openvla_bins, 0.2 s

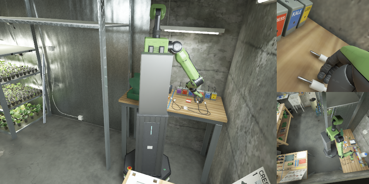R 638 105 1793, 1 90 44, 95 13 -29, 27, tips 15 26 124, 23 68 125, 6 68 125, -10 40 66. Base. Camera 1688, 4 -92 -40

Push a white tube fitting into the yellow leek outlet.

128 128 128 128 128 128 73 128 128 128 128 128 128 128 128 128 128 128 128 128 128 128
